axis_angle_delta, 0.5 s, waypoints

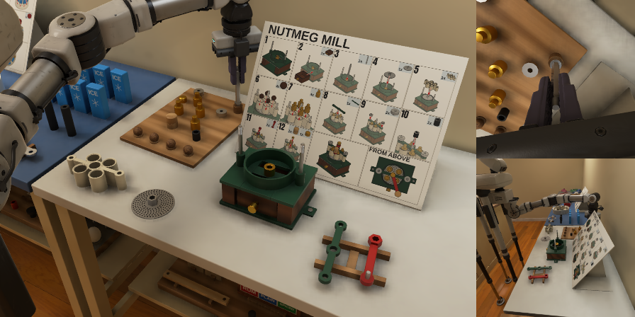R 877 -191 106, 0 0 -100, 60 -80 0, 10. Base. Camera -114 -543 645, 75 27 -60, 33 -95 -1

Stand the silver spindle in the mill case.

position: -1.4 -0.2 9.5; rotation: -0.06 -0.11 0.99 0.5; gripper: 0.0
